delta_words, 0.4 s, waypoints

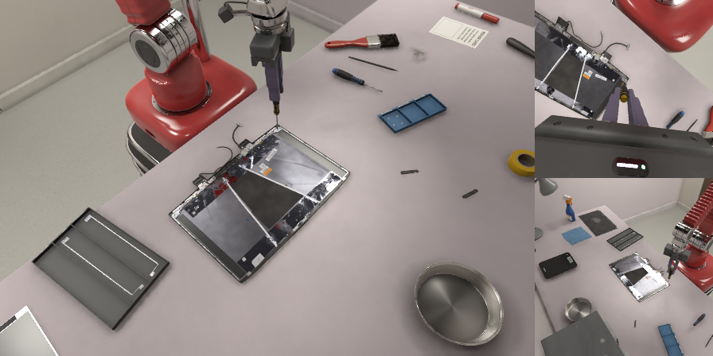R -16 586 658, 3 100 -1, 28 0 96, 17. Camera 720, -5 82 58, 100 6 0

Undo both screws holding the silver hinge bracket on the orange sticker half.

R left 1 down 5 away 2 ccw 43 close 9
